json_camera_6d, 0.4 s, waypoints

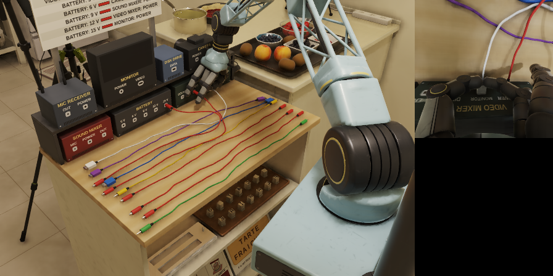R 16 -194 1614, -18 78 61, -68 35 -65, 0, tips 0 -15 159, 30 103 172, 0 8 160, -30 103 172. Camera 832, 0 -81 -59
{"arm": {"position": [0.016, -0.194, 1.614], "rotation": [0.714, 0.524, -0.464, -0.678, 0.351, -0.645], "gripper": 0.000, "thumb": [0.000, -0.015, 0.159], "index": [0.030, 0.103, 0.172], "middle": [0.000, 0.008, 0.160], "ring": [-0.030, 0.103, 0.172]}}

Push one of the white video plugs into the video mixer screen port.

{"arm": {"position": [0.015, -0.196, 1.615], "rotation": [0.715, 0.525, -0.462, -0.677, 0.353, -0.646], "gripper": 0.016, "thumb": [0.000, -0.021, 0.158], "index": [0.030, 0.124, 0.157], "middle": [0.000, 0.018, 0.160], "ring": [-0.030, 0.123, 0.158]}}
